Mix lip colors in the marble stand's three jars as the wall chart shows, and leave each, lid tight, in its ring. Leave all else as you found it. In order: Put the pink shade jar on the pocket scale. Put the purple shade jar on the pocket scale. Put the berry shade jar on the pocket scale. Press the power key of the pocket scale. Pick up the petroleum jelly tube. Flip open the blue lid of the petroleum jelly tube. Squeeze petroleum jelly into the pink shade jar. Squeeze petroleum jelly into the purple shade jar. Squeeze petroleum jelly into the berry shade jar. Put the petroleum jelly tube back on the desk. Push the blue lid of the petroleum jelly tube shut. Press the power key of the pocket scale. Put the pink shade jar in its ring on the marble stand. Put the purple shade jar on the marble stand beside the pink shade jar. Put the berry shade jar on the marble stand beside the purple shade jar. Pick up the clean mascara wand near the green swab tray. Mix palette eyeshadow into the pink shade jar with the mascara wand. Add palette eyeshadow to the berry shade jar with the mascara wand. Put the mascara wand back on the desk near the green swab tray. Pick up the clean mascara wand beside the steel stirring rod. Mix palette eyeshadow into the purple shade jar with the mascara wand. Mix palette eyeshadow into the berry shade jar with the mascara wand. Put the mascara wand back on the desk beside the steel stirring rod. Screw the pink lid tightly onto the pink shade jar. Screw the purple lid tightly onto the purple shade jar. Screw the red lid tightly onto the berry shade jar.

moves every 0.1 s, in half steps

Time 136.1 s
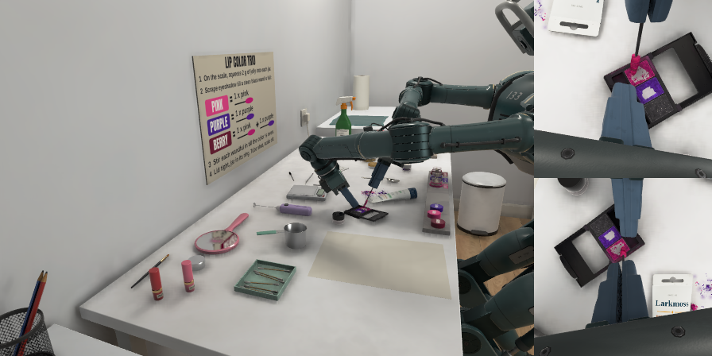C519 R570595502456589487473501596002e628539576 L560610502558582499498500400000e574550445

R484502491
R496504483
R506502484
R508502490
hold
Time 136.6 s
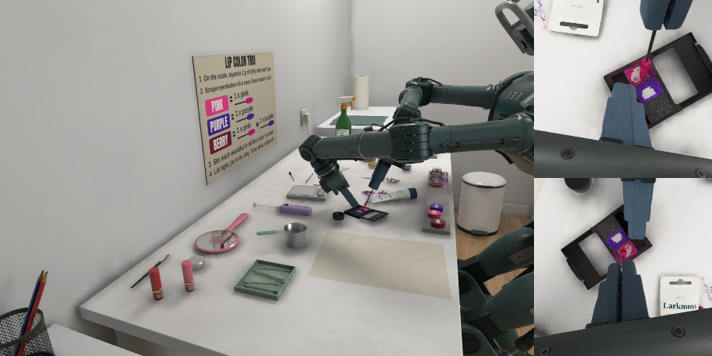C519 R570595500456589487473500596002e627539573 L560610502558582499498500400000e574550445

hold
hold
hold
R498484501
R505466504
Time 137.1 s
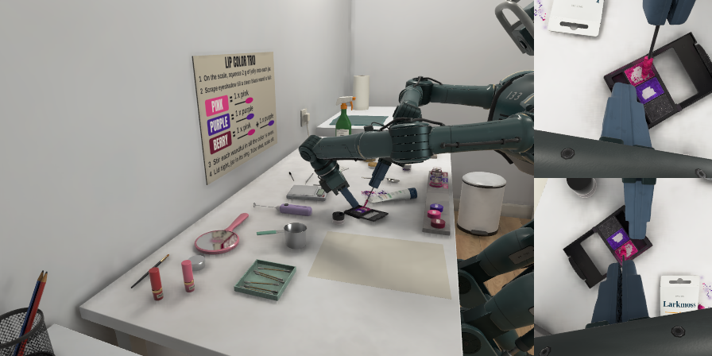C519 R570593500456589487473501596002e627538573 L560610502558582499498500400000e574550445

R532454519503500493500
R563452537504500488500
R588458552505500482500
R602472559506500479500
R606482562507500478500
